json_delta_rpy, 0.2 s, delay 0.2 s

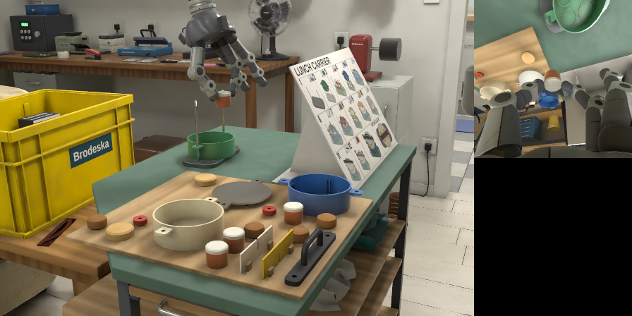R 688 21 206, -26 4 -96, -31 -95 5, 31, tips 0 -29 176, 30 95 176, 0 26 178, -30 99 175. Base. Camera 59 1044 415, 48 -83 -30, -87 -50 -2

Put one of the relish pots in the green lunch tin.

{"arm": {"position": {"x": 24.4, "y": -25.4, "z": -7.1}, "rotation": {"roll": 0.0, "pitch": -0.3, "yaw": -7.2}, "grip": 0.11}}
